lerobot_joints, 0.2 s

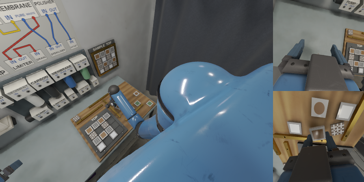R joints 8 11 100 0 -110 65, 493 -272 70, 1 0 -100, -96 -29 -1, 47. L joints 22 8 137 14 -109 -13, 491 330 269, 60 0 -80, 0 -100 0, 94. Torso joints 740. Base. Camera 82 -56 820, 43 -46 -77, -73 -68 0
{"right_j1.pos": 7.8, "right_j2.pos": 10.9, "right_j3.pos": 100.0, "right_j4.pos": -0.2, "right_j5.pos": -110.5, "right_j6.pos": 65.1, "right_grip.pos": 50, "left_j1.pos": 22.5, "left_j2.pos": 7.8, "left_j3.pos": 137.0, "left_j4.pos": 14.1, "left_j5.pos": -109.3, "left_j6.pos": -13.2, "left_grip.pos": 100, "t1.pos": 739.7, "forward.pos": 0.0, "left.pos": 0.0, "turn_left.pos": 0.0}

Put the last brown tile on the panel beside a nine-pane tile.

{"right_j1.pos": 2.3, "right_j2.pos": 6.1, "right_j3.pos": 106.0, "right_j4.pos": 0.1, "right_j5.pos": -112.0, "right_j6.pos": 76.2, "right_grip.pos": 40, "left_j1.pos": 22.5, "left_j2.pos": 7.8, "left_j3.pos": 137.0, "left_j4.pos": 14.2, "left_j5.pos": -109.3, "left_j6.pos": -13.2, "left_grip.pos": 100, "t1.pos": 739.7, "forward.pos": 0.0, "left.pos": 0.2, "turn_left.pos": 0.0}
